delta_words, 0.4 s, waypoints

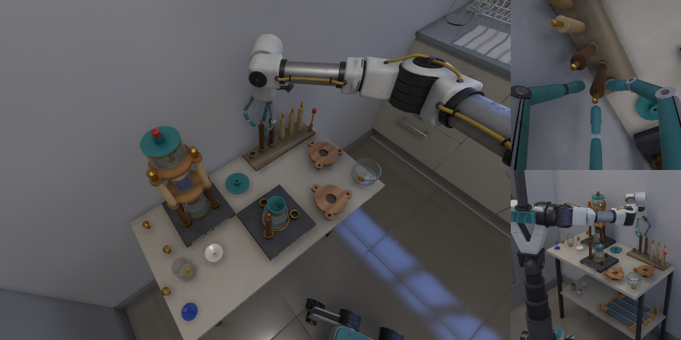R -6 659 652, -7 99 10, -41 6 -91, 36, tips 0 -24 200, 21 12 200, -21 12 199. Base. Camera 835, -3 83 56, 100 4 0

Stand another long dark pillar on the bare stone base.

R down 25 tipaway 0 close 19t500510500i491495500m510495500 B500500500
